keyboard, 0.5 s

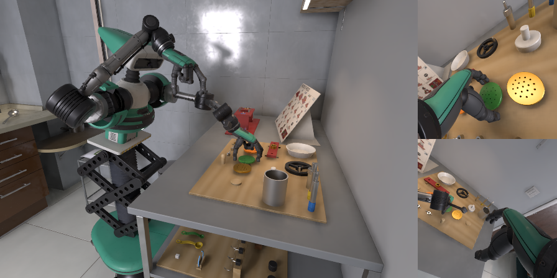R -69 119 781, 5 100 -2, 95 -6 -31, 80, tips 15 -1 124, 24 93 126, 7 94 126, -10 40 66, -22 39 60. L 161 420 903, 1 100 0, -100 1 5, 82, tips 15 1 124, 23 -96 126, 6 -95 125, -10 -40 66, -21 -39 60. Base. Camera 447, 0 35 94, 100 0 0

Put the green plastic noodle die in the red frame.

R> x1 L> x31 thumb 0 -16 0 index 0 9 0 middle 0 9 -1 ring 0 0 -3 little 1 0 -3
